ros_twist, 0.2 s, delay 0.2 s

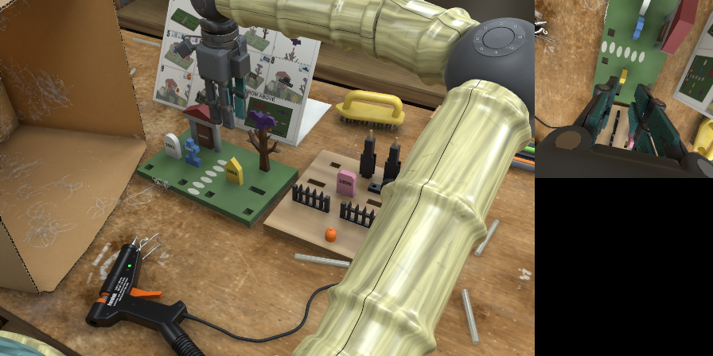R 793 -89 195, 0 1 -100, 88 -47 0, 26. Base. Camera -54 -280 782, 74 11 -66, 11 -99 -4

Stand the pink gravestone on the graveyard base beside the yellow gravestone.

twist: {linear: {x: -0.008, y: -0.089, z: 0.060}, angular: {x: -0.01, y: 0.01, z: 0.02}}
gripper: {position: 0.026}
cmd_vel: {linear: {x: 0.000, y: 0.000}, angular: {z: 0.00}}
